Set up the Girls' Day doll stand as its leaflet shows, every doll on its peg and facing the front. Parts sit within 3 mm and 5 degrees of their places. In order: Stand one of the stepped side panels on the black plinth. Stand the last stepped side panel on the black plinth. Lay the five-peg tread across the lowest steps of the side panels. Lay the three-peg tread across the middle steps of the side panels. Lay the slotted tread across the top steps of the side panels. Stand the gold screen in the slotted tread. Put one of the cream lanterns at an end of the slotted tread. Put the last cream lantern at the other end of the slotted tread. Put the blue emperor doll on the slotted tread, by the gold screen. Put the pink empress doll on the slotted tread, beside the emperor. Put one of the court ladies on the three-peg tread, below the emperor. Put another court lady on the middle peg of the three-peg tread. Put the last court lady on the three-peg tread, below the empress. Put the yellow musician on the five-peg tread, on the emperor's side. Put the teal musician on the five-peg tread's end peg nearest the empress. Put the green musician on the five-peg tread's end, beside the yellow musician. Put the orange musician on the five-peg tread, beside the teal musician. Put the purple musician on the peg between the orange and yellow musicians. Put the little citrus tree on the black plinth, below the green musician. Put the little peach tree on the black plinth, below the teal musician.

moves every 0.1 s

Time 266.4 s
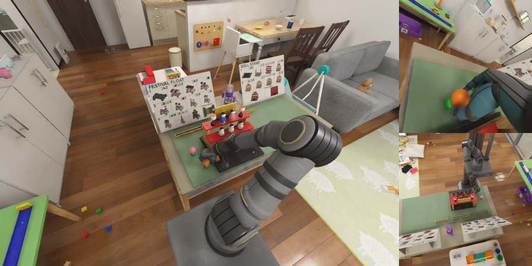C548 R508668351500600500406500533021t513516605i513563606m505536562e555562299

Rt500501500i500498500
Rt501505499i501495499m500500499
Rt501507498i501493498m500500497
Rt501509498i501492498
Rt500508499m500500497
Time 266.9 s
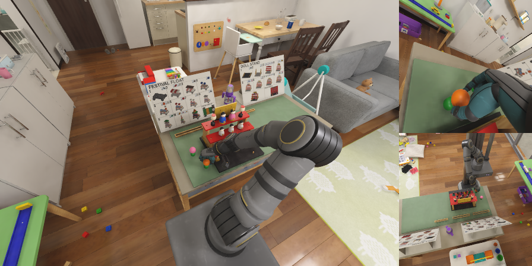C548 R508668351500600500406500533019t513517604i513561605m505536559e555562299

Rm500500497
hold
hold
R500490501m500500498
R500479501
R503468501501500500500
